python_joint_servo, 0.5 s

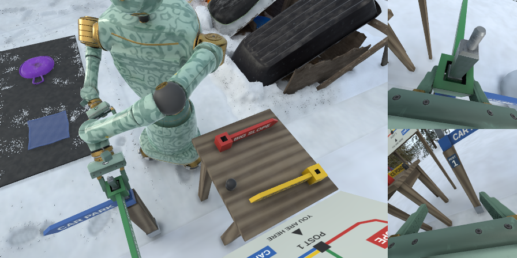R joints -38 32 4 122 -73 35 -95, 310 -215 695, 66 68 -31, 62 -73 -28, 110. L joints 115 -8 -123 77 -148 106 95, 628 32 851, 61 48 -63, 62 -78 1, 56. Torso joints 201. Base. Camera 796 324 1565, -55 -12 -83, -23 97 1
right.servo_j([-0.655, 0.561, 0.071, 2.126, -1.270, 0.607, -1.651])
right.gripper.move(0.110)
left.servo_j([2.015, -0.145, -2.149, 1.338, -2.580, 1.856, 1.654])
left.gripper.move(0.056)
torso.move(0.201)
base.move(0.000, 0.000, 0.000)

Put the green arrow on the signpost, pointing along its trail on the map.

right.servo_j([-0.654, 0.561, 0.071, 2.125, -1.270, 0.607, -1.650])
left.servo_j([1.918, -0.170, -2.188, 1.273, -2.622, 1.817, 1.699])
left.gripper.move(0.044)
